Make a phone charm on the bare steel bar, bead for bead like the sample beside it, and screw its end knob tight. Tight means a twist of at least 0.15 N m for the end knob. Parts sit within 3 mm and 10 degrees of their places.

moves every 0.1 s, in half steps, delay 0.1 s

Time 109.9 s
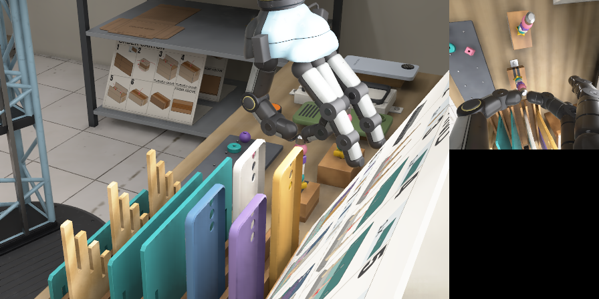C526 R526599459517598487578479442009t500483658i530595676m500515661r470595676e428456479

R492458503t500492499i500520489m500508499r500520489
R484444506t500490500i500520488m500510499r500520488
R467438516t500489501i500516489m500511499r500516489
R453442523502500501500t500491501i500511491r500511491e445452520
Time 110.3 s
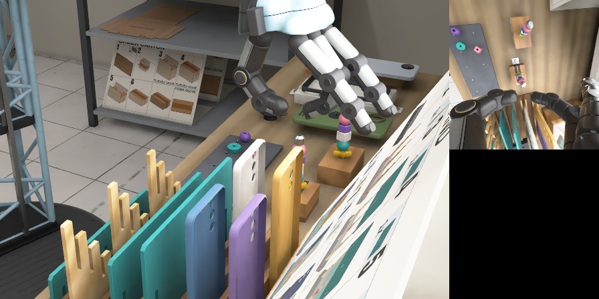C526 R523589460517598487579479443027t500474658i530615665m500524660r470615665e423451482

R454456521i500507494r500507494
R465472515t500497499r500503497
R483488510t500499499i500502498
R494496504r500505496
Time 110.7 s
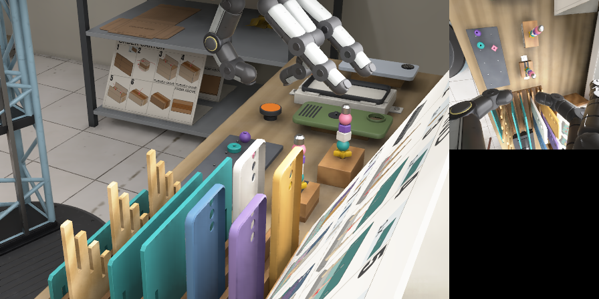C526 R515581465517598487579479443040t500467658i530623658m500530660r470621661e414442486

Ri500501499
hold
Rr500501499
hold
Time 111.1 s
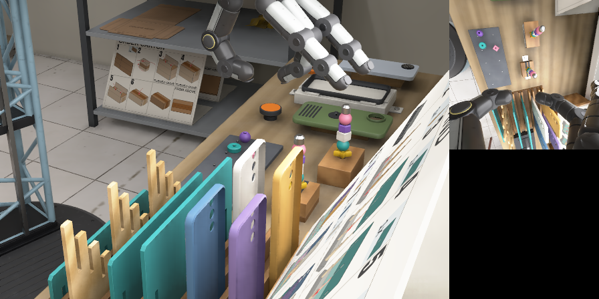C526 R514580465517598488579479443040t500467658i530624657m500530660r470625657e414441487

hold
hold
hold
hold
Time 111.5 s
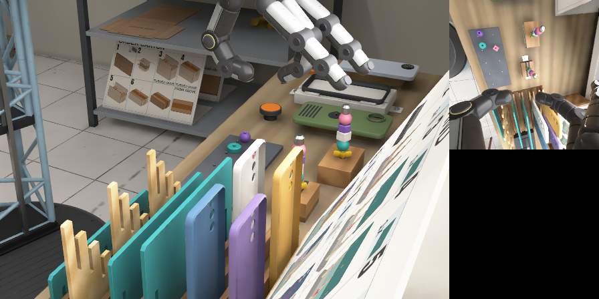C526 R514580465517598488579479443040t500467658i530624657m500530660r470625657e414441486

hold
hold
hold
hold
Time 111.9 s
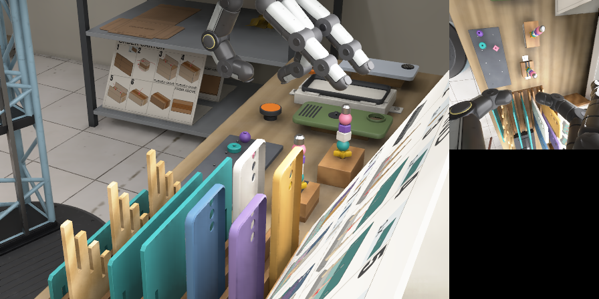C526 R514580465517598488579479443040t500467658i530624657m500530660r470625657e414441486

done
